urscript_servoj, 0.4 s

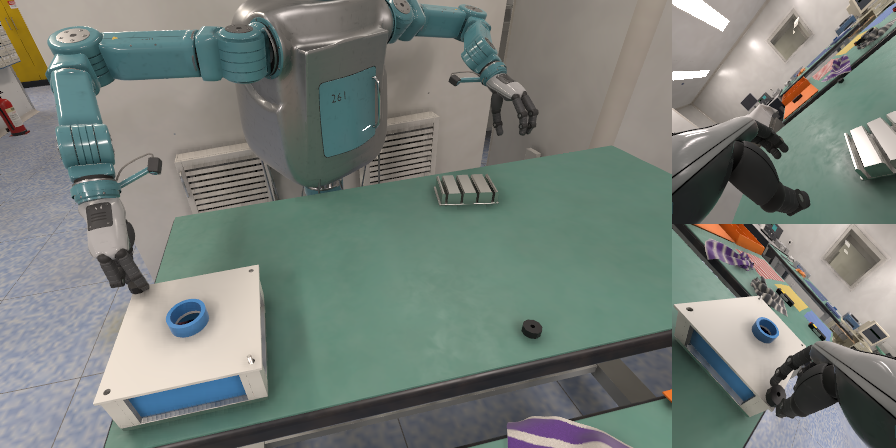R joints 89 131 -99 116 76 -36 20, 253 -619 107, 1 0 -100, 89 -45 1, 3, tips 1 34 125, 28 59 126, 7 44 70. L joints 53 79 -61 139 25 -46 60, 461 239 132, 32 -11 -94, -88 33 -34, 61, tips 15 -9 125, 21 -85 125, 4 -85 125. Torso joints 265. Base. Camera 819 -666 503, -62 53 -57, 69 72 -8
servoj([1.5561, 2.2834, -1.7333, 2.0250, 1.3271, -0.6227, 0.3425]) # right
rq_move(246) # right
set_thumb([0.001, 0.034, 0.125]) # right
set_index([0.028, 0.059, 0.126]) # right
set_middle([0.007, 0.044, 0.070]) # right
servoj([0.9248, 1.3769, -1.0673, 2.4253, 0.4447, -0.7970, 1.0392]) # left
rq_move(93) # left
set_thumb([0.015, -0.009, 0.125]) # left
set_index([0.021, -0.085, 0.125]) # left
set_middle([0.004, -0.085, 0.125]) # left
set_torso([0.265])
set_base([0.000, 0.000, 0.0000])

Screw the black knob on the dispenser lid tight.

servoj([1.5560, 2.2829, -1.7328, 2.0261, 1.3251, -0.6235, 0.3453]) # right
rq_move(255) # right
set_thumb([0.016, 0.037, 0.123]) # right
set_index([0.018, 0.057, 0.123]) # right
set_base([0.000, 0.000, 0.0004])
